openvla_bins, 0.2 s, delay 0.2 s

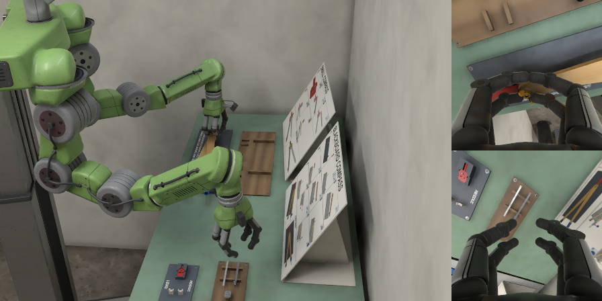R 34 237 1397, 15 81 57, 87 -38 31, 29, tips 18 -23 147, 18 22 147, -18 22 147, -18 -23 147. L -36 -64 2068, 4 86 51, -41 48 -77, 0, tips 18 9 131, 18 -4 131, -18 -12 131, -18 14 131. Base. Camera 1035, -4 -86 -51

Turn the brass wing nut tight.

128 128 128 128 128 128 58 128 128 128 128 128 128 128 128 128 128 128 128 123 130 126 131 202 171 0 128 128 128 128 128 128 128 128 128 128 128 128 128 128 128
